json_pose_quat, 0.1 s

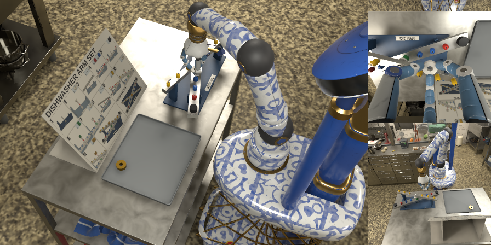R 400 -169 170, 0 1 -100, 51 86 1, 25, tips 0 -21 146, 20 11 146, -16 10 146. Base. Camera 82 837 1360, 18 -53 -83, -93 -37 3
{"arm": {"position": [0.400, -0.169, 0.170], "rotation": [0.001, -0.265, -0.964, -0.005], "gripper": 0.025, "thumb": [0.000, -0.021, 0.146], "index": [0.020, 0.011, 0.146], "middle": [-0.016, 0.010, 0.146]}, "base": [0.000, 0.000, 0.000]}

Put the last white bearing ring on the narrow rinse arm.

{"arm": {"position": [0.412, -0.217, 0.188], "rotation": [-0.001, -0.266, -0.964, -0.002], "gripper": 0.010, "thumb": [0.000, -0.015, 0.144], "index": [0.011, 0.006, 0.143], "middle": [-0.009, 0.006, 0.144]}}
